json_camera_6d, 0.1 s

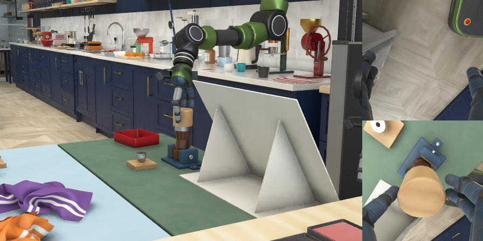R 5 -17 1493, 1 98 20, 32 -19 93, 64, tips 0 -42 145, 12 40 147, -12 40 147. L 494 127 1272, 0 98 18, 62 -14 77, 126, tips 0 75 145, 12 -74 147, -12 -74 147. Base. Camera 1204, 0 -98 -18
{"right": {"position": [0.005, -0.017, 1.493], "rotation": [-0.947, -0.051, 0.317, 0.321, -0.191, 0.928], "gripper": 0.064, "thumb": [0.000, -0.042, 0.145], "index": [0.012, 0.040, 0.147], "middle": [-0.012, 0.040, 0.147]}, "left": {"position": [0.494, 0.127, 1.272], "rotation": [-0.786, -0.115, 0.608, 0.619, -0.142, 0.773], "gripper": 0.126, "thumb": [0.000, 0.075, 0.145], "index": [0.012, -0.074, 0.147], "middle": [-0.012, -0.074, 0.147]}, "base": [0.000, 0.000, 0.000]}

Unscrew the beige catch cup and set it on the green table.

{"right": {"position": [0.004, -0.017, 1.490], "rotation": [-0.767, -0.115, 0.631, 0.641, -0.135, 0.755], "gripper": 0.065, "thumb": [0.000, -0.041, 0.145], "index": [0.012, 0.040, 0.147], "middle": [-0.012, 0.039, 0.147]}, "left": {"position": [0.493, 0.127, 1.272], "rotation": [-0.786, -0.115, 0.608, 0.619, -0.141, 0.773], "gripper": 0.126, "thumb": [0.000, 0.075, 0.145], "index": [0.012, -0.074, 0.147], "middle": [-0.012, -0.074, 0.147]}, "base": [0.000, 0.000, 0.000]}
